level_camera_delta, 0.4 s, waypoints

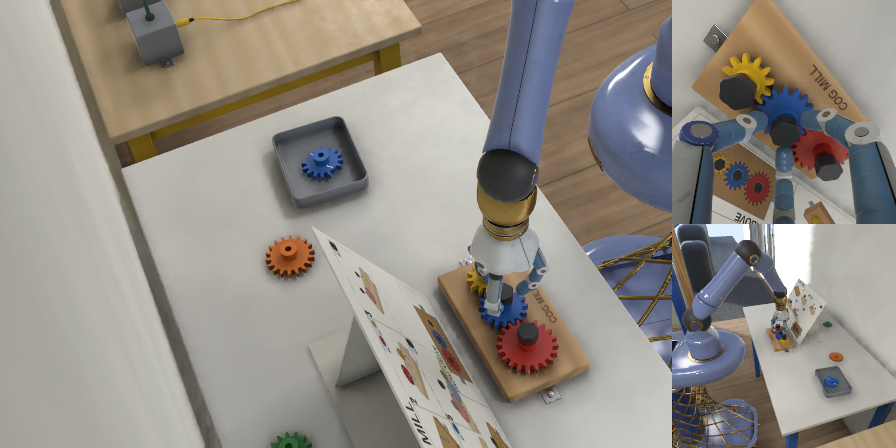R 99 1226 845, -1 100 0, 61 0 -79, 37, tips 0 -26 146, 23 13 147, -23 13 147. Base. Camera 1300, -9 78 62, 99 11 0

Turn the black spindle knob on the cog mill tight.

R500504500500424500488t500509501i495497500m504497500 B500500500
